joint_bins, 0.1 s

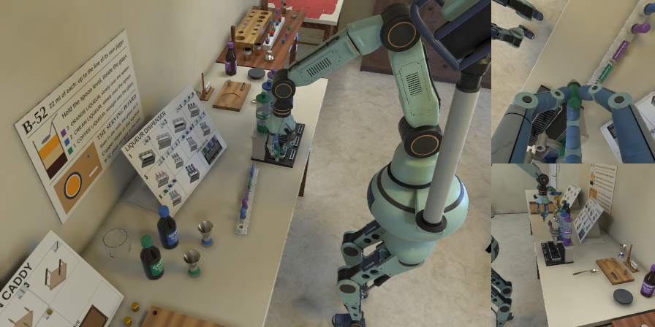R joints -10 11 111 0 50 6, 416 83 185, 0 3 -100, 100 6 0, 11, tips 0 -11 145, 12 8 146, -12 7 146. Torso joints 288. Base. Camera 242 1126 1094, 20 -71 -68, -96 -27 0

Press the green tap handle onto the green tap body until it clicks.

141 125 127 131 132 117 50 128 128 128 128 128 128 128 128 128 128 128 128 128
